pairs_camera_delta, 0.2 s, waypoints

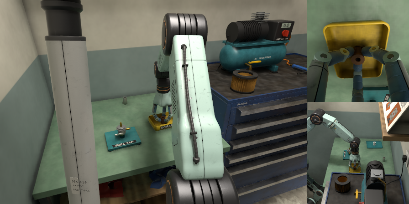R 48 81 954, 2 88 48, -19 47 -86, 18, tips 0 -16 146, 14 8 146, -15 9 147. Base. Camera 557, -1 -88 -48

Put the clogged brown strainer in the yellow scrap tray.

position x=+0 y=-11 z=-6 rotation rx=+0.0 ry=+0.4 rz=+0.2 grip=+8 thumb thumb_x=+0 thumb_y=-5 thumb_z=+0 index index_x=+4 index_y=+2 index_z=+0 middle middle_x=-4 middle_y=+2 middle_z=+0 | base forward=+0 left=+0 turn_left=+0.0
